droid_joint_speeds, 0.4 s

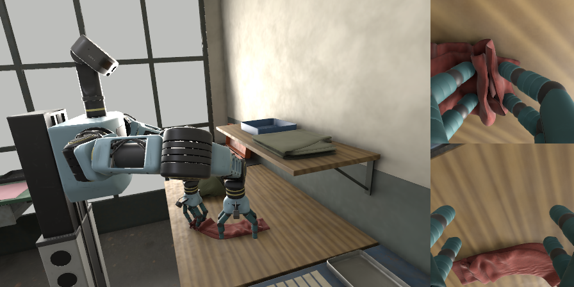R joints 101 46 -123 107 -90 64 79, 446 -198 109, 0 0 -100, -94 34 0, 91, tips 19 -53 131, 19 54 131, -19 53 131, -19 -53 131. L joints 63 33 -101 111 59 -76 33, 339 72 17, 0 0 -100, -62 79 0, 21, tips 19 4 131, 19 -34 130, -19 -34 130, -19 7 131. Torso joints 692. Base. Camera 231 -821 589, 24 94 -25, 96 -27 -8

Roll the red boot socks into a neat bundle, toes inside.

[0.00, 0.00, 0.00, 0.00, 0.00, 0.00, 0.00, 0.19, 0.000, 0.000, 0.000, 0.000, 0.000, 0.000, 0.000, 0.000, 0.000, 0.000, 0.000, 0.000, 0.00, 0.00, 0.00, 0.00, 0.00, 0.00, 0.00, 0.90, 0.000, -0.016, -0.008, 0.000, 0.030, -0.005, 0.000, 0.030, -0.005, 0.000, -0.022, -0.012, 0.000, 0.000, 0.000, 0.000]
